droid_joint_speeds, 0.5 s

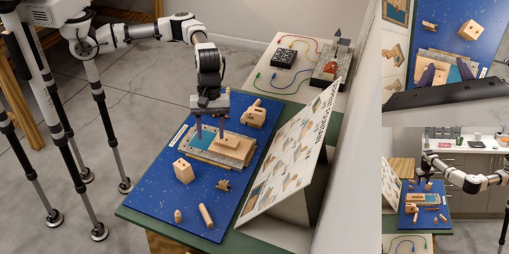R joints -32 92 81 96 85 82 7, 771 -206 111, 10 -28 -96, -95 -32 -1, 52. Torso joints 587. Base. Camera 990 -937 807, -27 70 -66, 95 32 -5

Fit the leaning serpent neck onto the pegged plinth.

[0.23, 0.02, -0.02, -0.25, -0.19, 0.28, 1.15, 0.52, 0.000, 0.000, 0.000, 0.000]
